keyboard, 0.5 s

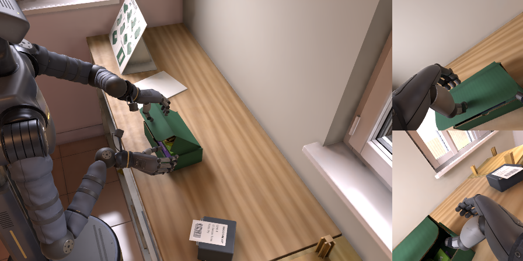R -68 994 929, 64 34 69, 75 -6 -66, 63, tips 15 6 125, 21 86 126, 4 83 126, -12 84 122, -29 90 109. L -109 934 1070, 19 98 10, -87 21 -45, 44, tips 15 -18 124, 21 -76 125, 4 -76 125, -12 -76 122, -28 -79 109. Base. Camera 1945, 3 69 73, 100 -4 0

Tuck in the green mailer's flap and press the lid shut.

R> d25 r11 s29 k20 q27 l4 z6 thumb 0 1 -1 middle 0 3 -1 ring -1 5 0 L> x1
